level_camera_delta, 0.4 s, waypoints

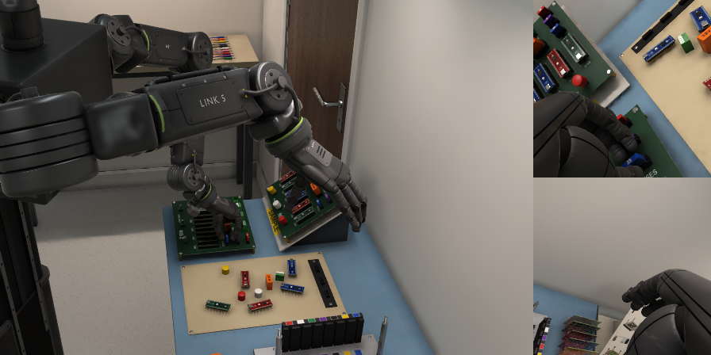R 96 517 727, 0 100 0, 97 0 -24, 81, tips 13 -10 103, 18 89 104, 3 90 105, -11 90 102, -24 88 86. L -69 974 1255, 0 100 0, -98 0 -21, 13, tips 13 -27 105, 20 -52 105, 5 -52 105, -9 -33 56, -18 -33 49. Base. Camera 1020, 2 54 84, 100 -3 0

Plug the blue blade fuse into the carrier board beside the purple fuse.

R500500500500500500500 L500502500500500500497t500497500i500503500m501502500r500500499l500500500 B500500500
